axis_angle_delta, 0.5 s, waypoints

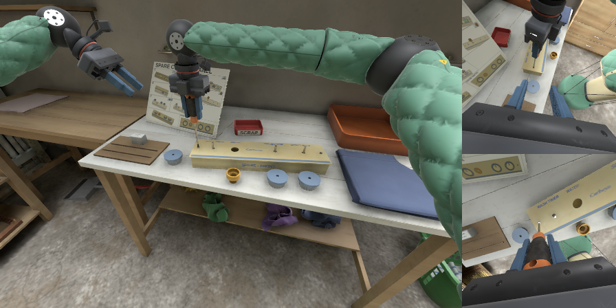R 707 176 187, 0 -1 -100, -25 -97 1, 33. L 687 341 272, 0 -71 -71, -100 -1 0, 44. Base. Camera 149 12 439, 81 6 -59, 8 -100 0

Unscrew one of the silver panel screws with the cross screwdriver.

right position: 0.0 -0.2 -0.2; rotation: 0.00 0.01 1.00 42.7; gripper: 0.0
left position: 0.0 0.0 0.0; rotation: 0.99 -0.10 -0.06 0.4
base: 0.0 0.0 0.1
